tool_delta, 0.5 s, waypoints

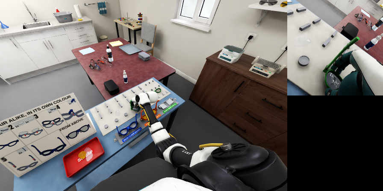R -66 687 502, -13 99 -6, -70 -5 72, 39, tips 15 20 124, 24 74 125, 6 74 125, -10 42 56, -22 42 51. Base. Head -23 47. Camera 714, 0 73 68, 100 0 0

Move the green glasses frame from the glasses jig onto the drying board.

R499500502500500499486t501500500i500499500m500499500r500499501l500500500 B500500500
